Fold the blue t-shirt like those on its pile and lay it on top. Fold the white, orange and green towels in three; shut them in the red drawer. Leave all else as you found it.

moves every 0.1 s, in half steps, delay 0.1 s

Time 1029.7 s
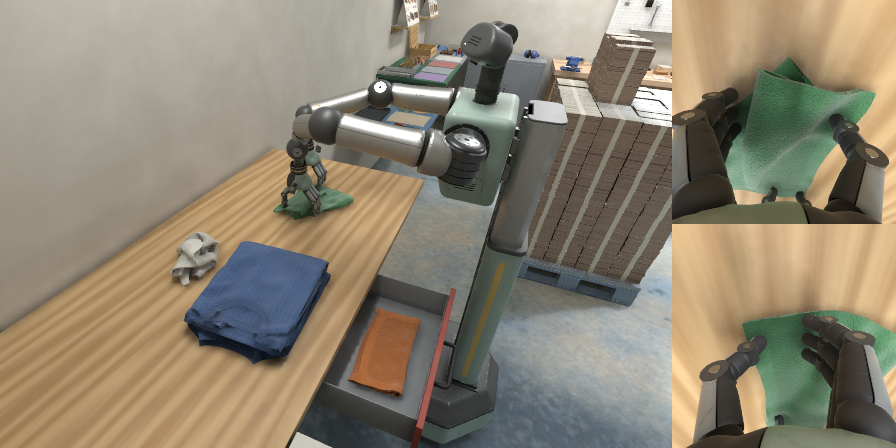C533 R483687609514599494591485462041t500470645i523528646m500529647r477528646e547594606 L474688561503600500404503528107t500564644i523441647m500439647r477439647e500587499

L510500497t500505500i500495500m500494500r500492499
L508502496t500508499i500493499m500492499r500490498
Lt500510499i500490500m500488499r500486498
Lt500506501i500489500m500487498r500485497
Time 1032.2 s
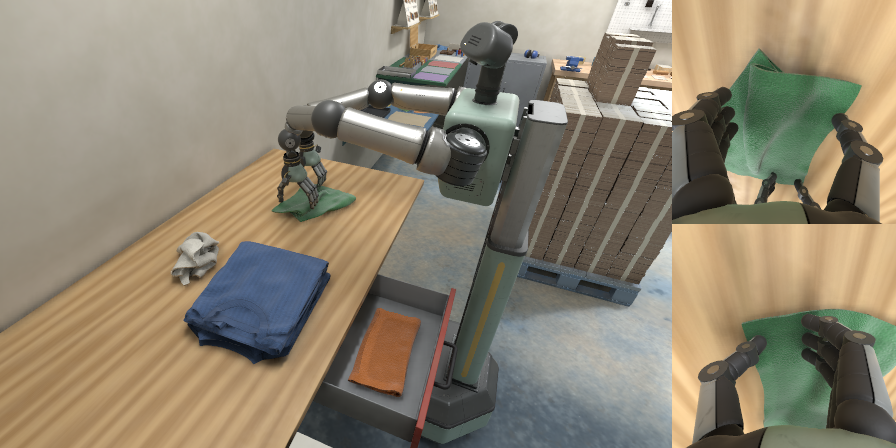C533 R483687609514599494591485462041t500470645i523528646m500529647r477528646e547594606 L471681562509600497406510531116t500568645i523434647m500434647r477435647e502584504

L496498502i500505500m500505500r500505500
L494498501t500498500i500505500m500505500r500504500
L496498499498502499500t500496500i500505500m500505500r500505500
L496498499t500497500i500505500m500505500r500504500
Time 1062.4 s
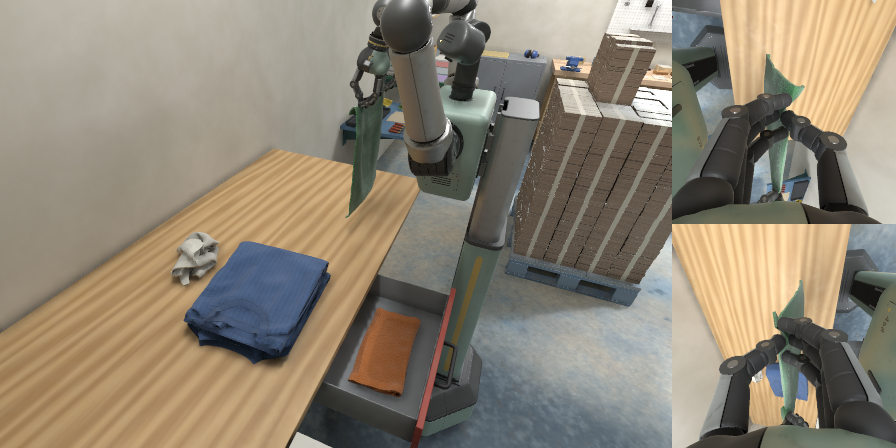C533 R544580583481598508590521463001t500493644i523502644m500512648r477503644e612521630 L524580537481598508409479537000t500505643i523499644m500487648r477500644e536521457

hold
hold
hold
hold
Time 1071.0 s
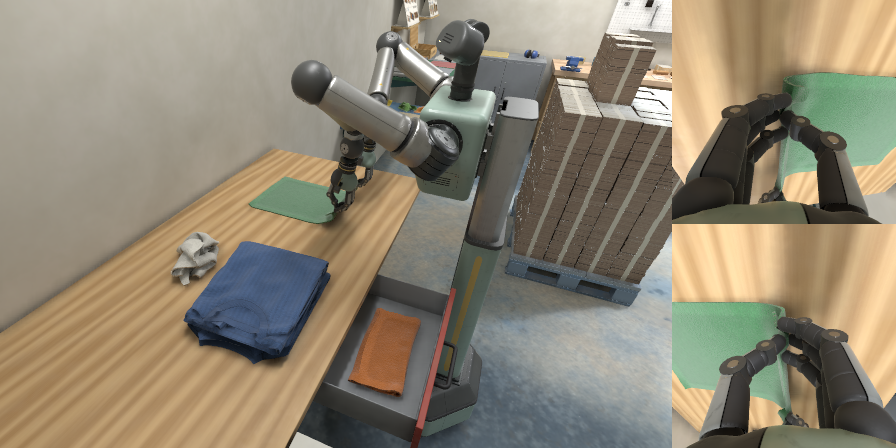C533 R528675589484598507591517463001t500493644i523502644m500512648r477503644e555560642 L508674544484599507409483537000t500505643i523499644m500487649r477500644e490558490

R468474515502500507500 L466474514502500507500
R468478515504500508500 L465478515504500508500
R465482515505500509500 L463482514505500509500
R463486517506500512500 L463486514506500512500
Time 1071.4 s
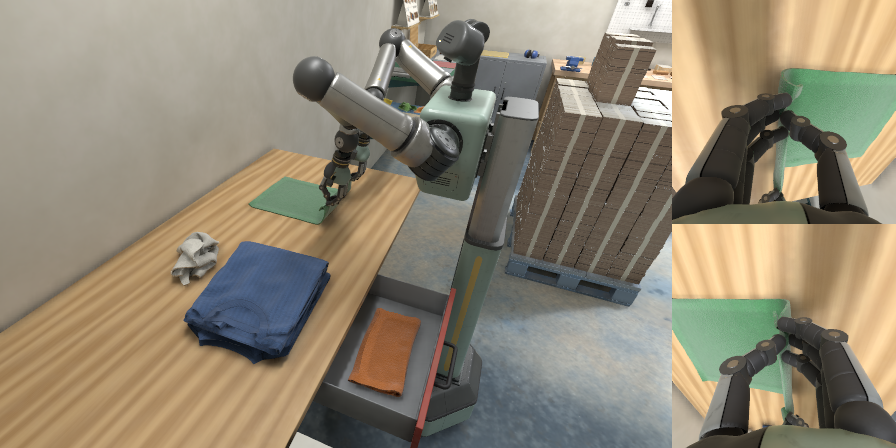C533 R520670593479597509590523463001t500493644i523502644m500512648r477503644e558557643 L500669547479597509410477537000t500505643i523499644m500487649r477500644e492555487

R463490517506500512500e500494497 L463492514504500514500e502494504
R463494517504500514500e497496495 L462494516504500514500e501498508
R463502517506500515500 L462500516506500515500e497506507
R463508517506500515500 L463508517506500515500e493512509
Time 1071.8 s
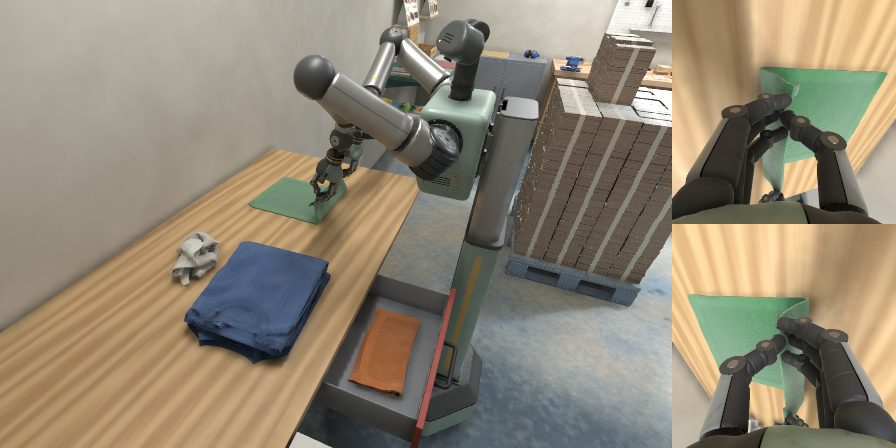C533 R511668597470594513587533464001t500493644i523502644m500512648r477503644e558556642 L491668551470594513413467536000t500505643i523499644m500487649r477500644e492554487

R465510515506500515500 L465512515507500513500e493514512
R466514517506500515500 L466514514506500515500
R468518515508500516500 L466518514508500516500
R470522515508500516500 L469522513508500516500e481540508
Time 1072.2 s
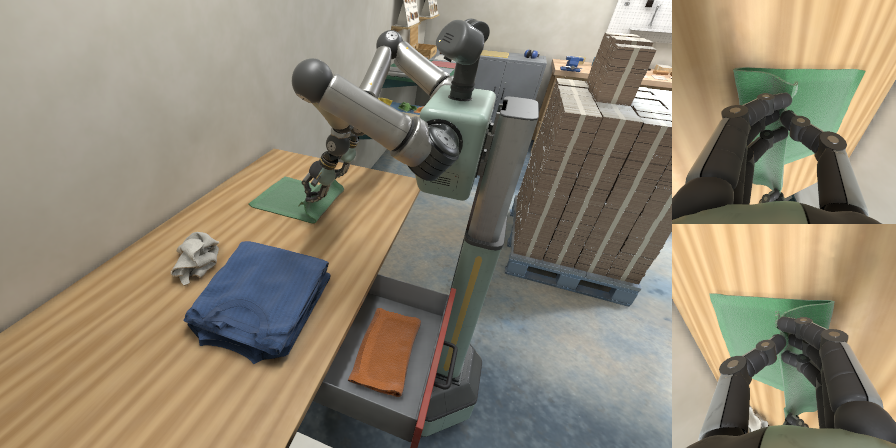C533 R503671601460590517583544466001t500493644i523502644m500512648r477503644e555559641 L483671554460590517417456534000t500505643i523499644m500487648r477500644e491557490

R472524513508500516500 L470524512509500517500e476552504
R473528512506500518500 L474528510509500517500e480550509
R477532510508500519500e474548500 L478534508508500519500e480556512
R483534509509500517500e477560507 L481534508506500518500e479562507
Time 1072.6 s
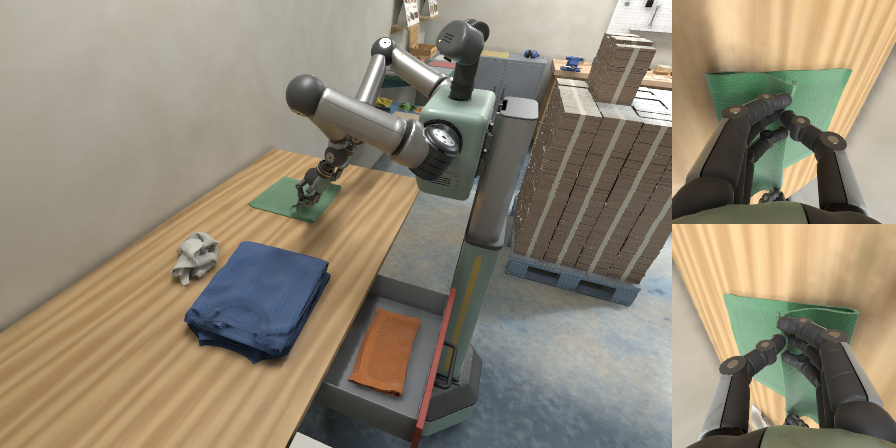C533 R496677604448583522577556469001t500493644i523502644m500512647r477503644e551564639 L476677557449583522423444531000t500505643i523499644m500487648r477500644e487566492

R492520504504500511500e488542508 L491520505504500511500
hold
hold
hold
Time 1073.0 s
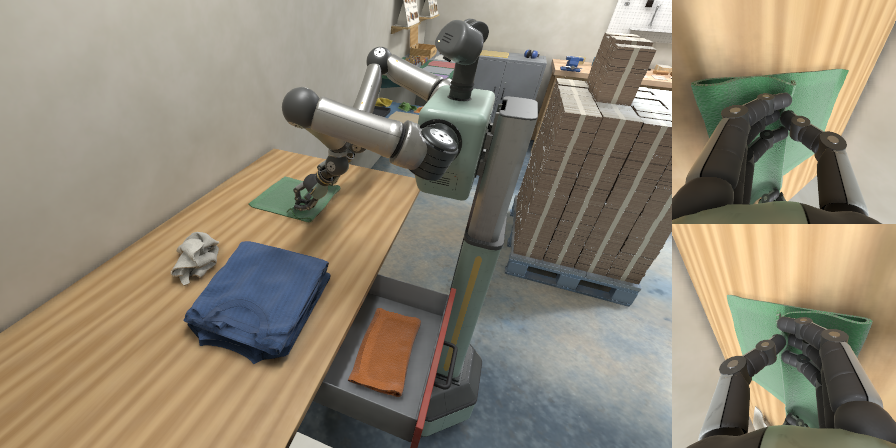C533 R494681605443579524573562470001t500493644i523502644m500512647r477503644e547573640 L473681558443579524427438529000t500505643i523499644m500487648r477500644e484574494

hold
R500500500
hold
hold
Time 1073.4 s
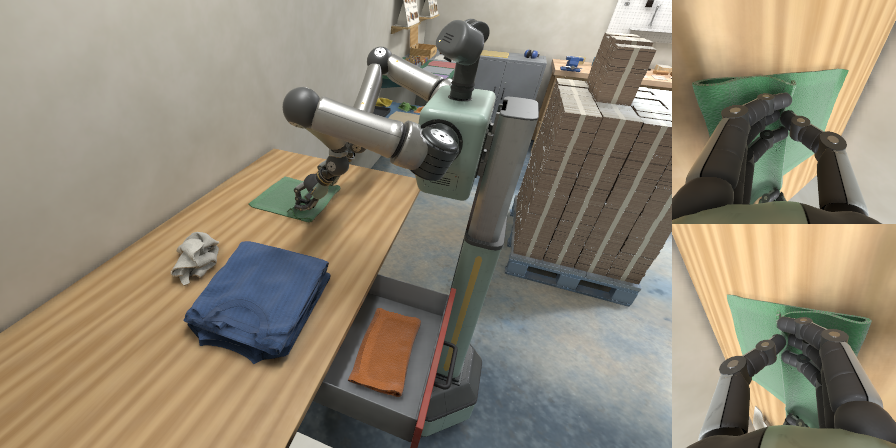C533 R494681605443579524573562470001t500493644i523502644m500512647r477503644e547573640 L474681558443579524427438529000t500505643i523499644m500487648r477500644e484574494

hold
R504498498496500492500 L503498500496500492500
R506500499492500484500t500506497i500502501m500492497r500502501 L503500500492500484500t500495497i500498501m500511496r500498501
R506500499491500480500t500498499i500507502m500497498r500506502 L504500501491500480500t500503500i500492502m500504497r500492502
R504500498491500480500t500496501i500508503m500498499r500507503 L504500501491500480500t500505502i500493503m500504498r500492503
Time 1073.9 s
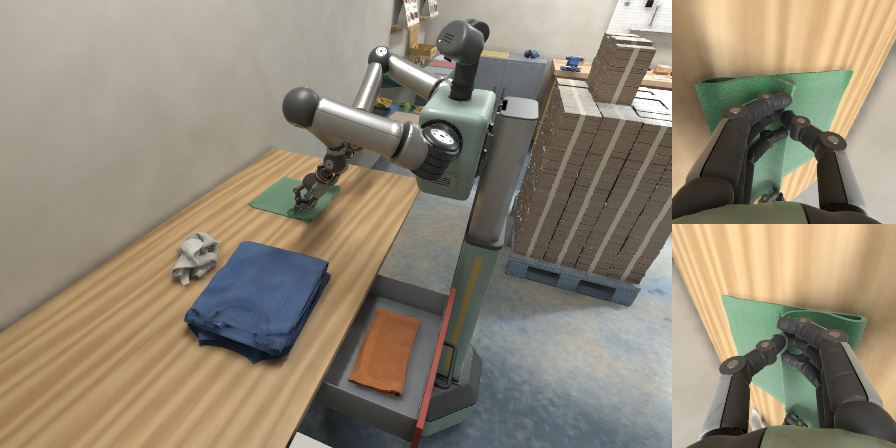C533 R494681605447582523576558469001t500493644i523502644m500512647r477503644e549572642 L474681558447582522424442531000t500505643i523499644m500487649r477500644e484574492

R501500498489500476500t500492501i500509502m500502499r500510502 L500500500489500476500t500509502i500491502m500501498r500489502
R499500502488500473500i500504501m500500499r500505501 L497500500488500473500t500506501i500496501m500502499r500495501
R496500502488500473500t500492501i500505500m500504499r500506500 L496500502488500473500t500507500i500495500m500497499r500494500
R498502503488500473500t500497500i500502500m500502500r500502500 L496500502488500473500t500502500i500498500m500499500r500499500
